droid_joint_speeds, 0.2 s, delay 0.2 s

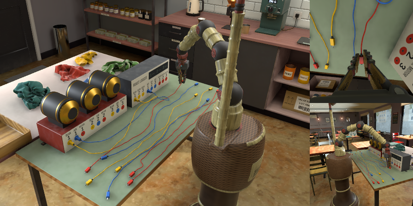R joints 35 35 30 66 -10 41 47, 612 -443 90, 4 -17 -98, 96 27 -1, 13. Torso joints 307. Base. Camera -507 1333 1135, 53 -68 -51, -78 -62 1

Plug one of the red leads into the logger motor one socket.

[-0.04, -0.05, 0.01, 0.06, 0.17, -0.11, -0.79, 1.00, 0.000, 0.000, 0.000, 0.00]
